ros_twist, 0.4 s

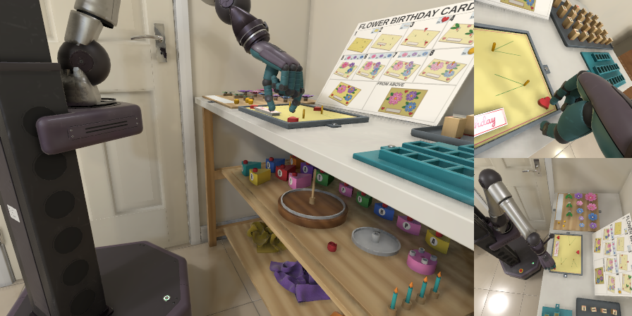R 218 -465 824, 0 0 -100, 7 -100 0, 18, tips 15 24 125, 15 70 125, 7 44 74, -10 41 66, -21 39 60. Base. Camera -352 -697 901, 81 50 -31, 52 -85 0

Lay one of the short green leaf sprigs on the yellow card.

twist: {linear: {x: 0.066, y: 0.056, z: 0.054}, angular: {x: 0.00, y: 0.00, z: 0.44}}
gripper: {position: 0.042}
thumb: {thumb_x: 0.000, thumb_y: -0.030, thumb_z: 0.000}
index: {index_x: 0.000, index_y: 0.030, index_z: 0.000}
middle: {middle_x: 0.000, middle_y: 0.000, middle_z: 0.000}
ring: {ring_x: 0.000, ring_y: 0.000, ring_z: 0.000}
little: {little_x: 0.000, little_y: 0.000, little_z: 0.000}
cmd_vel: {linear: {x: 0.000, y: 0.000}, angular: {z: 0.000}}
